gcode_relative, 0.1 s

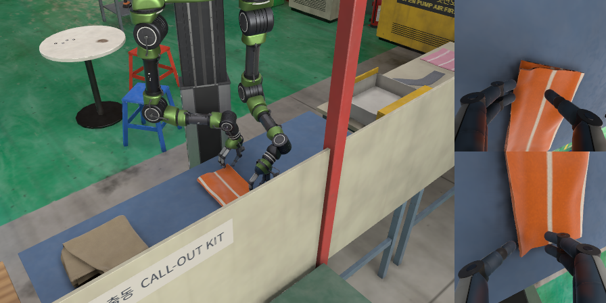R 197 55 56, 19 -32 -93, 37 -85 37, 45, tips 0 -32 145, 12 31 146, -12 31 146. L 406 144 56, 15 -34 -93, 48 -79 37, 45, tips 0 32 145, 12 -31 147, -12 -31 146. Base. Camera 1834 -191 1367, -79 12 -60, 18 98 -4

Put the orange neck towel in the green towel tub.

T1 G91 G1 X-1.6 Y4.3 Z3.5 A1.4 B0.8 C0.0 S45.0
T2 G91 G1 X-1.8 Y4.1 Z3.3 A1.4 B0.8 C0.0 S45.4
